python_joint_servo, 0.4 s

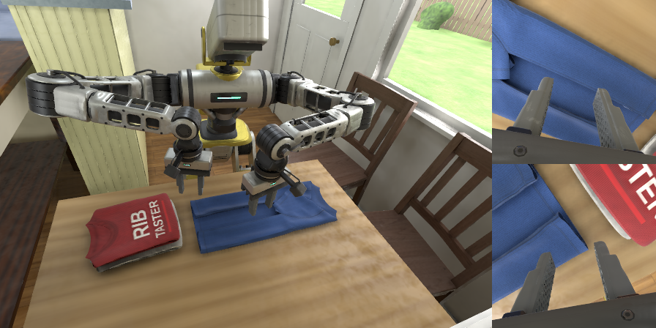R joints 113 44 -105 125 -76 82 -88, 345 -142 879, 1 0 -100, -26 -96 0, 42. L joints 101 19 -94 90 102 -90 -89, 442 32 887, -2 0 -100, 34 -94 0, 42. Torso joints 283. Base. Camera 853 -151 1395, -74 23 -64, 23 97 9
right.servo_j([1.979, 0.773, -1.832, 2.173, -1.324, 1.433, -1.528])
right.gripper.move(0.042)
left.servo_j([1.770, 0.324, -1.637, 1.567, 1.779, -1.572, -1.556])
left.gripper.move(0.042)
torso.move(0.283)
base.move(0.000, 0.000, 0.000)

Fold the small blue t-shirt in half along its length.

right.servo_j([1.940, 0.753, -1.825, 2.207, -1.377, 1.410, -1.743])
left.servo_j([1.739, 0.186, -1.618, 1.411, 1.768, -1.586, -1.749])
